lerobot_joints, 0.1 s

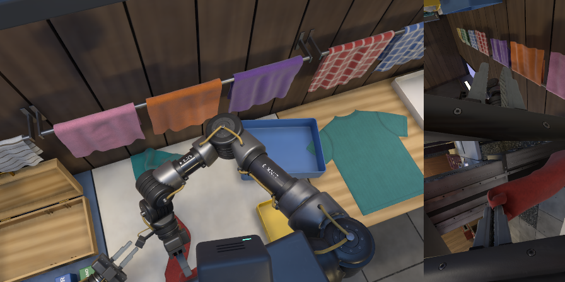R joints 77 -10 -101 98 -65 46 110, 171 63 312, -88 -6 -48, 48 4 -88, 3. L joints -21 23 14 101 -71 27 160, 316 211 189, 42 -91 1, 83 39 39, 19. Torso joints 880. Camera 111 17 1284, 38 -17 -91, -39 -92 0
{"right_j1.pos": 77.4, "right_j2.pos": -9.6, "right_j3.pos": -101.3, "right_j4.pos": 98.4, "right_j5.pos": -64.8, "right_j6.pos": 45.7, "right_j7.pos": 109.9, "right_grip.pos": 3, "left_j1.pos": -21.3, "left_j2.pos": 23.2, "left_j3.pos": 13.6, "left_j4.pos": 101.2, "left_j5.pos": -70.7, "left_j6.pos": 27.0, "left_j7.pos": 160.5, "left_grip.pos": 17, "t1.pos": 880.4}

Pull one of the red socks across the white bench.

{"right_j1.pos": 76.6, "right_j2.pos": -11.2, "right_j3.pos": -100.9, "right_j4.pos": 97.1, "right_j5.pos": -64.4, "right_j6.pos": 45.3, "right_j7.pos": 110.7, "right_grip.pos": 0, "left_j1.pos": -21.3, "left_j2.pos": 23.2, "left_j3.pos": 13.6, "left_j4.pos": 101.2, "left_j5.pos": -70.7, "left_j6.pos": 27.0, "left_j7.pos": 160.5, "left_grip.pos": 17, "t1.pos": 880.4}
